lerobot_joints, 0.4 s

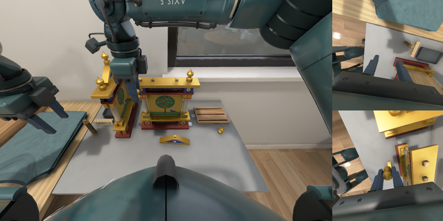R joints 118 -2 -95 81 -61 89 -9, 387 94 278, 0 0 -100, 100 0 0, 23. L joints 116 81 -96 128 -74 103 -41, 317 328 230, 0 0 -100, 100 1 0, 48. Torso joints 303. Base. Head 0 46. Camera 110 0 492, 70 0 -72, 0 -100 0
{"right_j1.pos": 118.2, "right_j2.pos": -1.7, "right_j3.pos": -95.3, "right_j4.pos": 80.9, "right_j5.pos": -61.1, "right_j6.pos": 89.0, "right_j7.pos": -8.8, "right_grip.pos": 21, "left_j1.pos": 115.8, "left_j2.pos": 81.5, "left_j3.pos": -95.5, "left_j4.pos": 128.1, "left_j5.pos": -74.2, "left_j6.pos": 103.3, "left_j7.pos": -40.9, "left_grip.pos": 44, "t1.pos": 302.5, "forward.pos": 0.0, "left.pos": 0.0, "turn_left.pos": 0.0, "pan.pos": 0.0, "tilt.pos": 45.7}

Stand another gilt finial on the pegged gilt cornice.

{"right_j1.pos": 119.4, "right_j2.pos": -8.4, "right_j3.pos": -94.4, "right_j4.pos": 55.5, "right_j5.pos": -60.9, "right_j6.pos": 99.3, "right_j7.pos": -25.1, "right_grip.pos": 12, "left_j1.pos": 115.7, "left_j2.pos": 81.5, "left_j3.pos": -95.5, "left_j4.pos": 128.1, "left_j5.pos": -74.2, "left_j6.pos": 103.2, "left_j7.pos": -40.9, "left_grip.pos": 44, "t1.pos": 303.0, "forward.pos": -0.1, "left.pos": 0.0, "turn_left.pos": 0.0, "pan.pos": -0.1, "tilt.pos": 45.7}
